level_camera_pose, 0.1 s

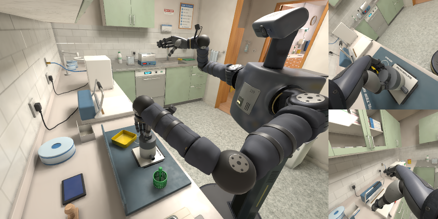R 4 86 925, -79 51 -33, -57 -43 70, 96, tips 15 -12 123, 21 106 124, 4 106 125, -13 107 122, -28 104 102. L -59 417 550, 0 100 -1, 15 -1 -99, 30, tips 10 -25 124, 23 -70 126, 3 -70 125, -12 -64 122, -28 -66 110. Camera 550, 2 46 89, 100 -4 0
R501521481421551467443457570096t500500500i500500500m500500500r500500500l500500500 L485604388500600499515499401030t500500500i500500500m500500500r500500500l500500500

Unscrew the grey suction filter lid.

R501522481421551467443457571096 L485604388500600500553500415015t512460483i498525492m501515495r500501500l500501500
